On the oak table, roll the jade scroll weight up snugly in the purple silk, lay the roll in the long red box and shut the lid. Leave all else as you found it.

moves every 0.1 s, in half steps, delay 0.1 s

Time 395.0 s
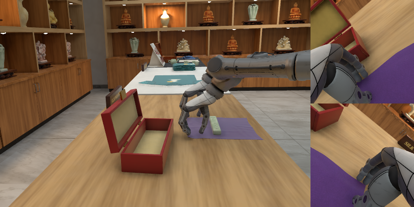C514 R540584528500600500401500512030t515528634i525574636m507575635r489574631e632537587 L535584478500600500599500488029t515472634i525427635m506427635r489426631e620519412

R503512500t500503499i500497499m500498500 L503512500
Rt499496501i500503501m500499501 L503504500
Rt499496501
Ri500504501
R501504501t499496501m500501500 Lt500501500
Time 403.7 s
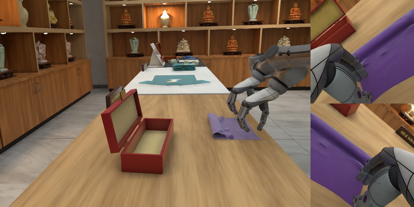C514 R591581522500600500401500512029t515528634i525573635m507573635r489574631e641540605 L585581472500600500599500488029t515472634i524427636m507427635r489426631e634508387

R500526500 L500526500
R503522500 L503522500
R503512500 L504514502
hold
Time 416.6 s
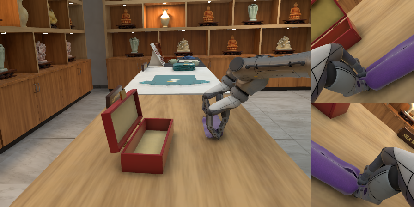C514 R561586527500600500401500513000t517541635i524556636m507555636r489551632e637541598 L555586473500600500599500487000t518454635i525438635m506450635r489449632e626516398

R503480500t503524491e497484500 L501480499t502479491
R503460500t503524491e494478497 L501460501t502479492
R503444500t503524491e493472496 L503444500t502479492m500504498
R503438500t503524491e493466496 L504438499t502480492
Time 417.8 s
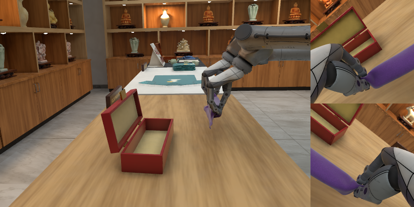C514 R559560518500600500401500512000t517541635i524556636m507555636r489551632e632526590 L552560464500600500599500488000t518452634i525437636m506451635r489449632e631504392

Rt503524491 Lt502481492
Rt503524491 Lt502481492i498514495
R501496501t503524491 Lt502480492
Rt503524491 Lt502480492
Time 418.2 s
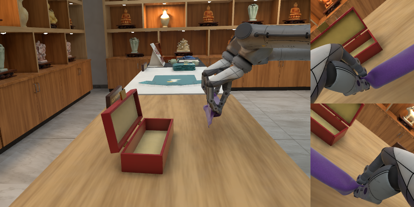C514 R559560518500600500401500512000t517541635i524556636m507555636r489551632e632526590 L552560464500600500599500488000t518451634i525437636m506450635r489449632e631504391

Rt503524491 Lt502481492
Rt503524491 Lt502481492
Rt503524491 Lt502481491
Rt503524491 Lt502481492
Rt503524491 Lt502481492
Rt503524491 Lt502481492
Rt503524491 Lt502480492
Rt503524491 Lt502480492
Rt503524491 Lt502480492
Rt503524491 Lt502481492 B501501500
Rt503524491 Lt502481492 B502502500
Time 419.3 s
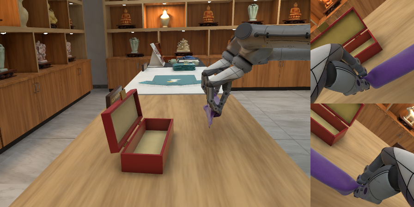C514 R558560518500600500401500512000t517541635i524556636m507555636r489551632e632525590 L552560464500600500599500488000t518451634i525436636m506450635r489449632e631504392

Rt503524491 Lt502481492
Rt503524491 Lt502481492
Rt503524491 L504496502t502481492
Rt503524491 Lt502481492 B501501499
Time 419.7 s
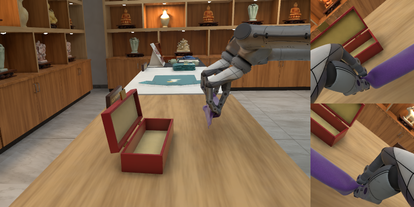C514 R558560517500600500401500512000t517541635i524556636m507555636r489551632e632526589 L552560463500600500599500488000t518451634i525436636m506450635r489449632e631504391

Rt503524491 Lt502481492
Rt503524491 Lt502481492 B501502500
Rt503524491 Lt502481492 B501502500
Rt503524491 Lt502481492 B502502500
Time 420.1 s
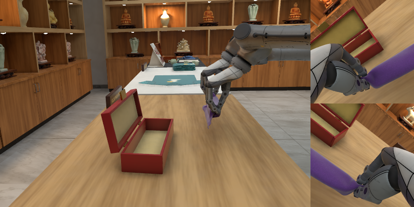C514 R557560517500600500401500512000t517541635i524556636m507555636r489551632e631526589 L551560463500600500599500488000t518451634i525436636m506450635r489449632e630504391

Rt503524491 Lt502481492
Rt503524491 Lt502481492 B502502500
Rt503524491 Lt502481492 B503503499
Rt503524491 Lt502481492 B503503499
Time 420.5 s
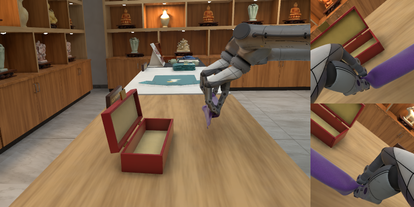C514 R557560516500600500401500512000t517541635i524556636m507555636r489551632e631526588 L551560463500600500599500488000t518451634i525436636m506450635r489449632e630504390

Rt503524491 Lt502481492 B503503500
Rt503524491 Lt502481492 B503503500
Rt503524491 Lt502481492 B503503500
Rt503524491 Lt502481492 B503503499
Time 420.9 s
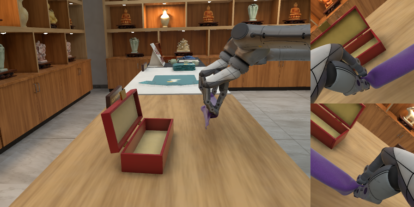C514 R555560515500600500401500512000t517541635i524556636m507555636r489551632e629526587 L549560462500600500599500488000t518451634i525436636m506450635r489449632e628504389

Rt503524491 Lt502481492 B503504499
Rt503524491 Lt502481492 B503504500
Rt503524491 Lt502481492 B504504500
Rt503524491 Lt502481492 B504504499
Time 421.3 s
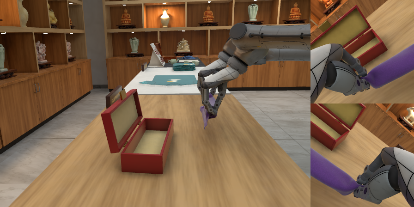C514 R554560514500600500401500512000t517541635i524556636m507555636r489551632e628526586 L548560460500600500599500488000t518451634i525436636m506450635r489449632e626504388

Rt503524491 Lt502481492 B504504499
Rt503524491 Lt502481492 B504504500
Rt503524491 Lt502481492 B504504500
Rt503524491 Lt502481492 B503504499
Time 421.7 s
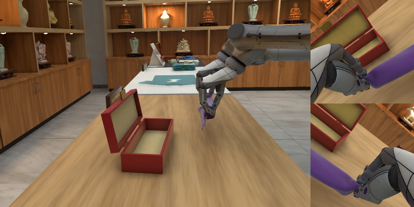C514 R552560513500600500401500512000t517541635i524556636m507555636r489551632e626525584 L545560459500600500599500487000t518451634i525436636m506450635r489449632e624504386

Rt503524491 Lt502481492 B503504499
Rt503524491 Lt502481492 B504504500
Rt503524491 Lt502481492 B504504500
Rt503524491 Lt502481492 B504504499
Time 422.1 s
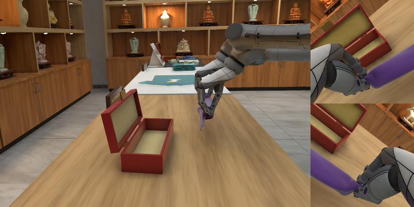C514 R550560512500600500401500513000t517541635i524556636m507555636r489551632e625525583 L544560458500600500599500487000t518451634i525436636m506450635r489449632e623504385

Rt503524491 Lt502481492 B504504499
Rt503524491 Lt502481492 B504504500
Rt503524491 Lt502481492 B503504500
Rt503524491 Lt502481492 B503503499
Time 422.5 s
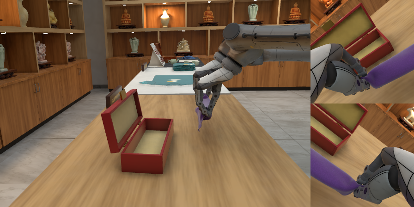C514 R549560510500600500401500513000t517541635i524556636m507555636r489551632e623526582 L542560457500600500599500487000t518451634i525436636m506450635r489449632e621504384

Rt503524491 Lt502481492 B503503499
Rt503524491 Lt502481492 B503503500
Rt503524491 Lt502481492 B503503500
Rt503524491 Lt502481492 B503503500
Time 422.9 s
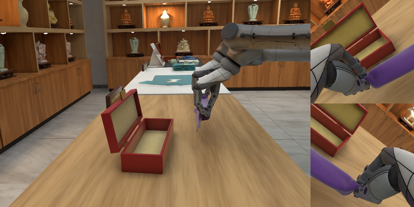C514 R547560509500600500401500513000t517541635i524556636m507555636r489551632e622525581 L541560456500600500599500487000t518451634i525436636m506450635r489449632e619504383

Rt503524491 Lt502481492 B502503500
Rt503524491 Lt502481492 B502503500
Rt503524491 Lt502481492 B502502499
Rt503524491 Lt502481492 B502502499
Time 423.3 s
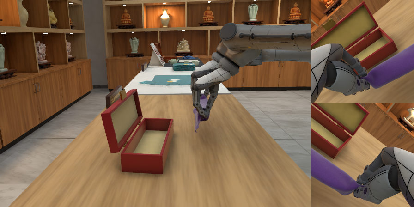C514 R546560508500600500401500513000t517541635i524556636m507555636r489551632e621526579 L540560455500600500599500487000t518451634i525436636m506450635r489449632e618504381

Rt503524491 Lt502481492
Rt503524491 Lt502481492 B502501500
Rt503524491 Lt502481492 B502501500
Rt503524491 Lt502481492
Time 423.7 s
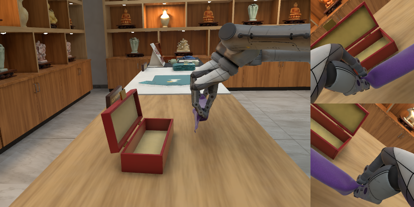C514 R545560508500600500401500513000t517541635i524556636m507555636r489551632e620526579 L539560454500600500599500487000t518451634i525436636m506450635r489449632e617504381

Rt503524491 Lt502481492 B500501500
Rt503524491 Lt502481492
Rt503524491 Lt502481492
Rt503524491 Lt502481492 B501501500
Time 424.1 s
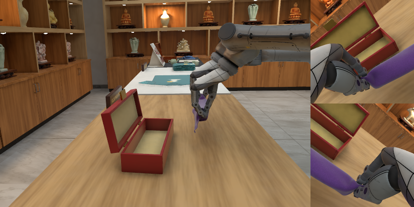C514 R545560508500600500401500513000t517541635i524556636m507555636r489551632e620525579 L539560454500600500599500487000t518451634i525436636m506450635r489449632e617504381

Rt503524491 Lt502481492
Rt503524491 Lt502481492
Rt503524491 Lt502481492
Rt503524491 Lt502481492
